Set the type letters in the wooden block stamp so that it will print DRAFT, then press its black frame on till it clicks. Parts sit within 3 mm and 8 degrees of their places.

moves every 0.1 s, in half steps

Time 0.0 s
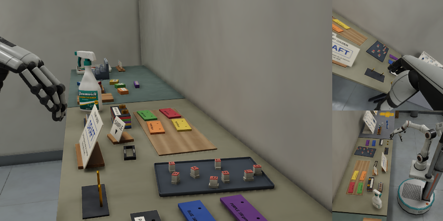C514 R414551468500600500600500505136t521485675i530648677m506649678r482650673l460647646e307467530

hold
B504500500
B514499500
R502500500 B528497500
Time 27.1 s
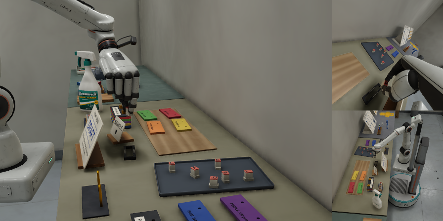C514 R464572559501600499553498415003t522549676i522585677m510564589r485561579l469559572e375467516

R447500592502472502500
R447500594502472502500
R447500594504472503500
R447500592504472503500
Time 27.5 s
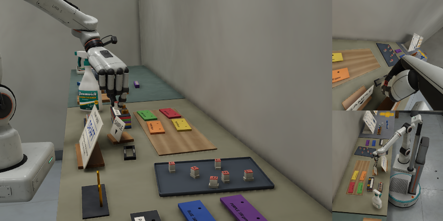C514 R453572577501600499568498427003t522549676i522585677m510564589r485561579l469559572e375467518

R449504592504470503500
R449506592504468503500
R447512592503464504500
R448518590504462503500
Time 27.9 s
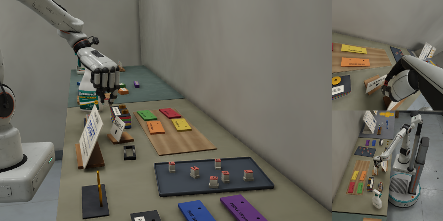C514 R441573597501600499584499446003t522549676i522585677m510564589r485561579l469559572e375468523

R450524590504458503500
R452528588504456503500
R452530588504454503500
R452532590504454503500
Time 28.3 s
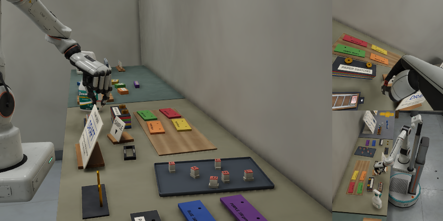C514 R429580619500600499598499480003t522549676i522585677m510564589r485561579l469559572e375469530

R452532586504456503500
R452532584504456501500
R460526575504460501500
R468522558504468503500
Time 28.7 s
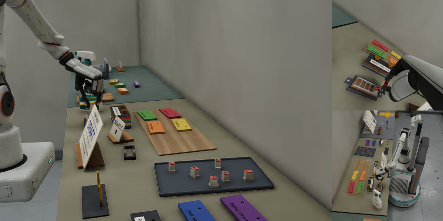C514 R419587636501600498599500512003t522549676i522585677m510564589r485561579l469559572e375471538

R481520536504480503500
R494518517
R499512506504498501500
hold
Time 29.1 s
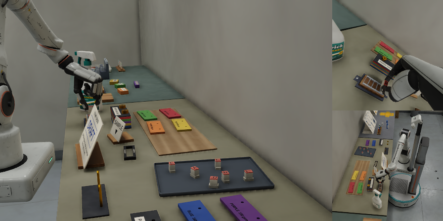C514 R417590640500600500598500518003t522549676i522585677m510564589r485561579l469559572e375472541

hold
hold
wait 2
R502500498
hold
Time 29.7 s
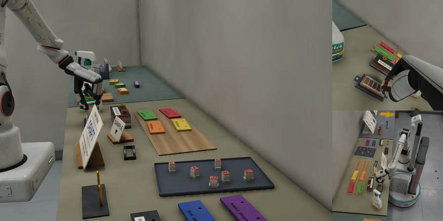C514 R417590640500600500598500518003t522549676i522585677m510564589r485561579l469559572e375472541

hold
hold
R496498497509502509500
R495502495520502519500
R499512490525502522500
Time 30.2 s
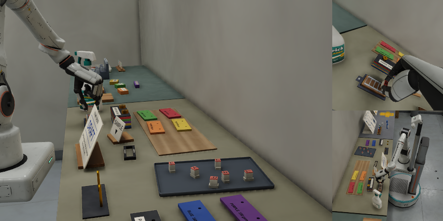C514 R416590641495600505598504517003t522549676i522585677m510564589r485561579l469559572e375471538

R503520490525502522500
R505520491518500517500
R505516493509500509500
R504512497502500500500
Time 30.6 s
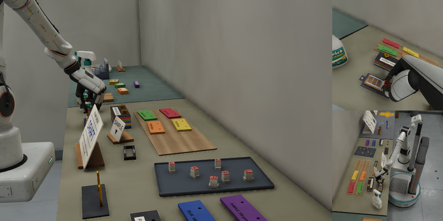C514 R416595640482596520597515518003t521549676i522585677m510564589r485561579l469559572e376470534

R502510498493500493500
R498508502484500486500
R495508505477500479500
R493510509477500479500
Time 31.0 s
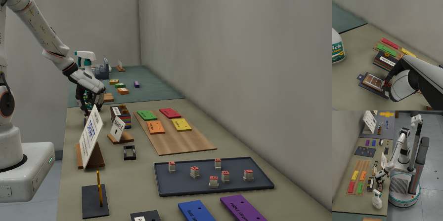C514 R417597640489599512598509517003t521549676i522585677m510564589r485561579l469559572e376472540

R491510509480500481500
R494506503489500488500
hold
hold
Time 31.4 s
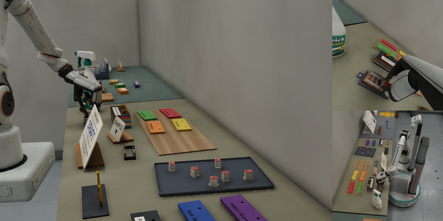C514 R416599641500600500599500517003t521549676i522585677m510564589r485561579l469559572e375474546

hold
Rt501509498i501491498
R500496498t500503499i500497499
Rt500499500i500501500
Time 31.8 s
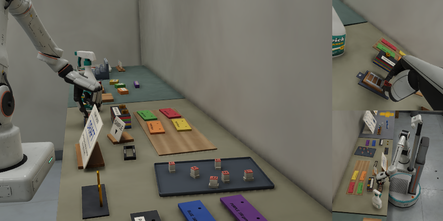C514 R416598641500600501599500517004t521549676i522585678m510564589r485561579l469559572e375474546

Rt500499500
Rt500498500i500502500
R500498498t500498500
R500488498t500493500i499506500m500499502r500499502l500499502
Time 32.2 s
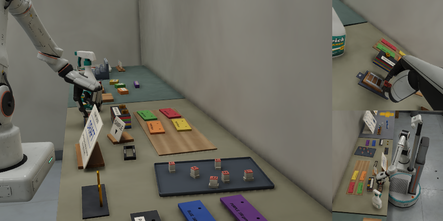C514 R416598641500600501599500517007t521547676i522587678m510564589r485561579l469559572e375474546

R501476496500502500500t500490500i499509500m499501505
R510462483500504500500m499500507r500497508l501497507
R523454467502508500500t500495500i500504500m500499505r500498505l501499504
R540452443506516501500m500498509r500499503l501498507
